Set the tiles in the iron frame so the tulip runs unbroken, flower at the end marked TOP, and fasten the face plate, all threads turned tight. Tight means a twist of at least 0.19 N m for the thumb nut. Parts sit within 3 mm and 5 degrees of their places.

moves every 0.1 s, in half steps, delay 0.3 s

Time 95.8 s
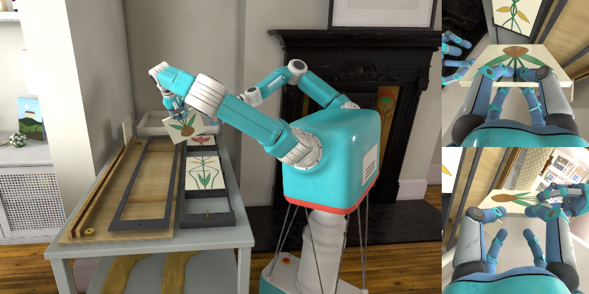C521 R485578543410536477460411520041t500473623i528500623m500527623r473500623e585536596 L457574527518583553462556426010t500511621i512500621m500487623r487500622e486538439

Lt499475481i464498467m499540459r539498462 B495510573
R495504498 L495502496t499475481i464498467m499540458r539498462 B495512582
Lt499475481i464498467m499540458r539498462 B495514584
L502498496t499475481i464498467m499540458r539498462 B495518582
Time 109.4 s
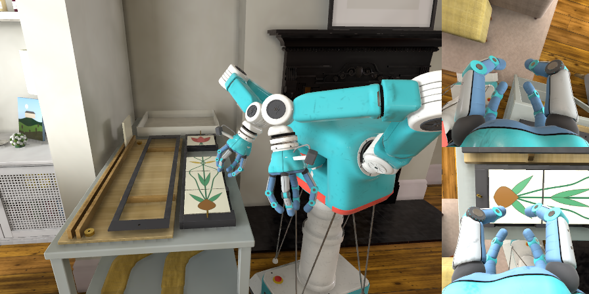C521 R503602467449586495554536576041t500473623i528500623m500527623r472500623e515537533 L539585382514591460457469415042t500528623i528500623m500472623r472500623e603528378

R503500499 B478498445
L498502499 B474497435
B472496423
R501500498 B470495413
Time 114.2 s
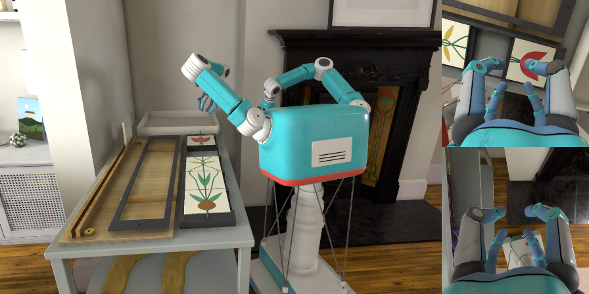C521 R566602645497586551574536443041t500473623i528500623m500527623r472500623e634535630 L480585612460591488417469547042t500528623i528500623m500472623r472500623e475527545

B513460475
L501494494 B510459485
B507457493
L498496495 B504455500
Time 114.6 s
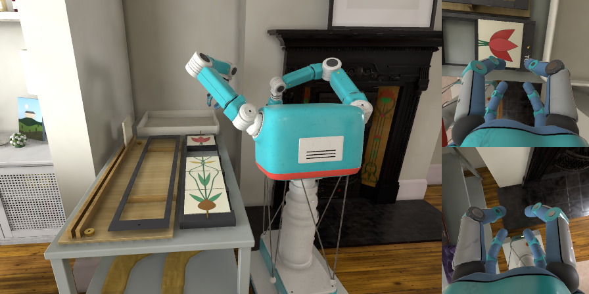C521 R580603659506586551564536432041t500473623i528500623m500527623r472500623e645536634 L490586640459591494426470560042t500528623i528500623m500472623r472500623e476527577

R499496497 B502454507
B500454513
hold
R499498497
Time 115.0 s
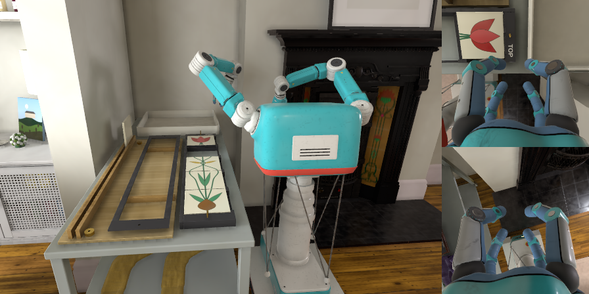C521 R587603664509586550559536428041t500473623i528500623m500527623r472500623e651536634 L496586652458591498430470565042t500528623i528500623m500472623r472500623e477527593

hold
hold
hold
hold
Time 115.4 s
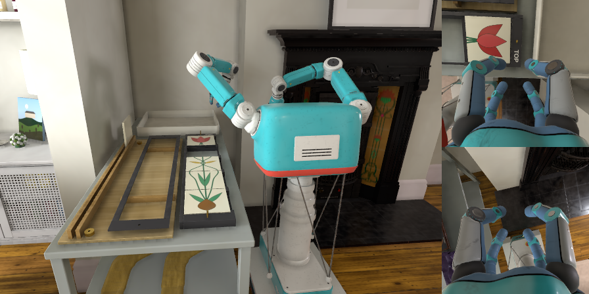C521 R583602663507586551562536430041t500473623i528500623m500527623r472500623e648536636 L492585647459591496428469562042t500528623i528500623m500472623r472500623e476527587

hold
hold
hold
L476498490 B500500500
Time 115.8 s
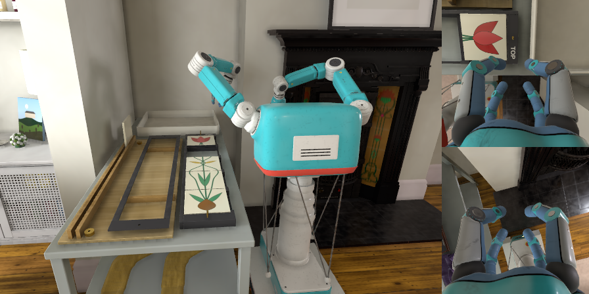C521 R585602663509586551560536429041t500473623i528500623m500527623r472500623e650536635 L494585649458591497429469564042t500528623i528500623m500472623r472500623e477527591

L448498479
R501496498 L420500474
L398502468e434548447
R501496498 L383502462
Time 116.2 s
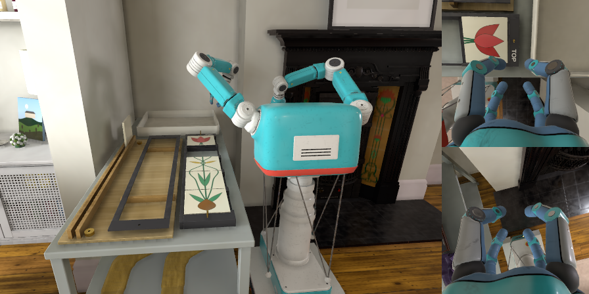C521 R585602663508586551560536429041t500473623i528500623m500527623r472500623e650536635 L490585648458591497429469563042t500528623i528500623m500472623r472500623e475528589

L377504461
L378502460500502500500
L376502459
L374502458
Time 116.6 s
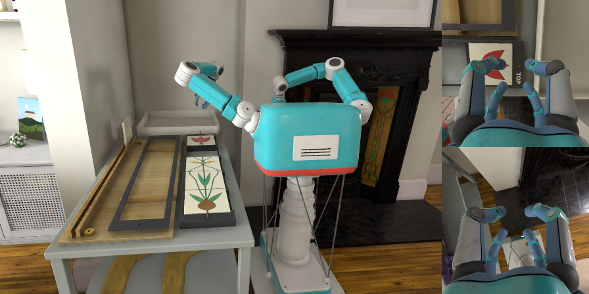C521 R585602663508586551560536429041t500473623i528500623m500527623r472500623e650536635 L468586641459591497429470563042t500528623i528500623m500472623r472500623e462537578

L374502458
L376502459500500500500
L376502459
R498498499 L374502458
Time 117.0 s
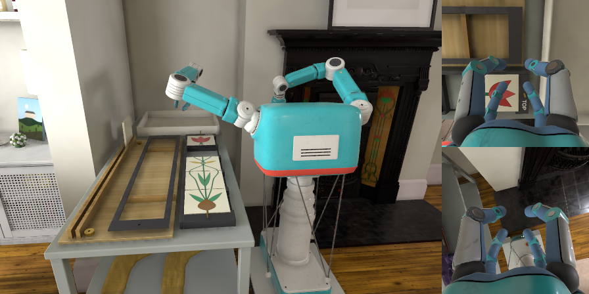C521 R585602663508586551560536429041t500473623i528500623m500527623r472500623e650536635 L441587632459591497429470564042t500528623i528500623m500472623r472500623e453549564

L376502459499500502500
L375502461
L377502461500500500500
L382502461
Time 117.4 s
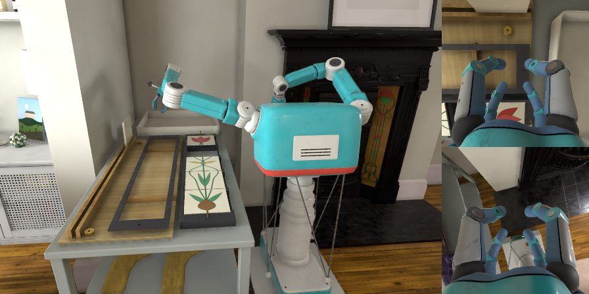C521 R585602663508586551560536429041t500473623i528500623m500527623r472500623e650536635 L413588623460591497429471564042t500528623i528500623m500472623r472500623e450556556

L391500465
L412498472
L436498481
L466498492
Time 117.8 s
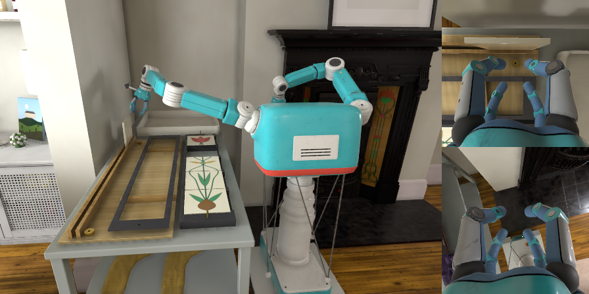C521 R585602663508586551560536429041t500473623i528500623m500527623r472500623e650536635 L387590614460592496429471564042t500528623i528500623m500472623r472500623e450556558

hold
L500496500
hold
hold
